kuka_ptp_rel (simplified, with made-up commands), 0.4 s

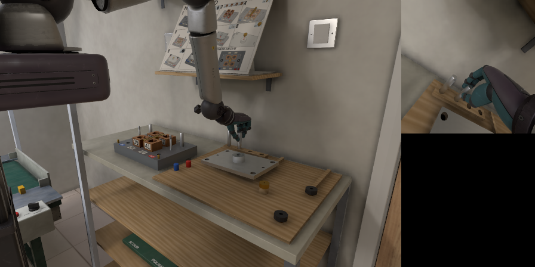R joints -2 80 9 82 -4 -43 -9, 692 118 76, 40 8 -91, 90 17 41, 9, tips 15 33 124, 24 57 125, 6 58 125, -10 42 57, -22 42 51. Torso joints 874. Base. Camera -9 -557 380, 58 76 -29, 80 -60 -1

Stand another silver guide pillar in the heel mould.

PTP_REL {A1 0.01, A2 -0.87, A3 0.02, A4 0.71, A5 0.14, A6 0.15, A7 -0.04}
GRIP(0.0)
SET_thumb({thumb_x 1.1, thumb_y 7.0, thumb_z -2.8})
SET_index({index_x -0.9, index_y -3.8, index_z -1.5})
SET_middle({middle_x 0.1, middle_y -4.1, middle_z -1.8})
SET_ring({ring_x -0.9, ring_y 1.4, ring_z -1.4})
SET_little({little_x 0.7, little_y -1.0, little_z 1.1})
